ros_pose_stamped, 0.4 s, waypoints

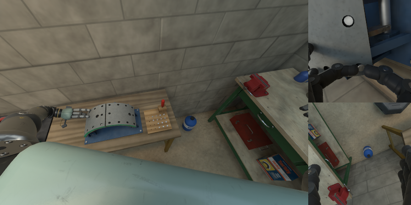R 358 -490 1360, 0 0 -100, 0 100 0, 126, tips 0 -75 145, 23 74 147, 0 74 147, -23 74 147. L 409 567 912, 30 -77 -56, 5 60 -80, 6, tips 0 15 129, 23 -78 145, 0 -9 129, -23 -78 145. Base. Head 10 56. Camera 124 14 1651, 55 10 -83, 17 -98 0
right_pose: {position: {x: 0.3580, y: -0.4898, z: 1.3603}, orientation: {x: 0.000, y: -1.000, z: 0.000, w: 0.001}}
right_gripper: {position: 0.1261}
right_thumb: {thumb_x: 0.0000, thumb_y: -0.0753, thumb_z: 0.1451}
right_index: {index_x: 0.0230, index_y: 0.0737, index_z: 0.1467}
right_middle: {middle_x: 0.0000, middle_y: 0.0737, middle_z: 0.1467}
right_ring: {ring_x: -0.0230, ring_y: 0.0737, ring_z: 0.1467}
left_pose: {position: {x: 0.4092, y: 0.5672, z: 0.9119}, orientation: {x: -0.045, y: 0.882, z: -0.446, w: 0.146}}
left_gripper: {position: 0.0062}
left_thumb: {thumb_x: 0.0000, thumb_y: 0.0149, thumb_z: 0.1287}
left_index: {index_x: 0.0230, index_y: -0.0783, index_z: 0.1447}
left_middle: {middle_x: 0.0000, middle_y: -0.0091, middle_z: 0.1292}
left_ring: {ring_x: -0.0230, ring_y: -0.0778, ring_z: 0.1451}
base: {forward: 0.0000, left: 0.0000, turn_left: 0.000}
head: {pan: 0.174, tilt: 0.978}

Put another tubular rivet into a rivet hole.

right_pose: {position: {x: 0.3581, y: -0.4898, z: 1.3602}, orientation: {x: 0.000, y: -1.000, z: 0.000, w: 0.001}}
left_pose: {position: {x: 0.4096, y: 0.5664, z: 0.9107}, orientation: {x: -0.045, y: 0.882, z: -0.446, w: 0.146}}
left_gripper: {position: 0.0161}
left_thumb: {thumb_x: 0.0000, thumb_y: 0.0212, thumb_z: 0.1293}
left_index: {index_x: 0.0230, index_y: -0.0780, index_z: 0.1450}
left_middle: {middle_x: 0.0000, middle_y: -0.0132, middle_z: 0.1291}
left_ring: {ring_x: -0.0230, ring_y: -0.0777, ring_z: 0.1451}
base: {forward: 0.0000, left: -0.0001, turn_left: 0.000}
head: {pan: 0.172, tilt: 0.978}
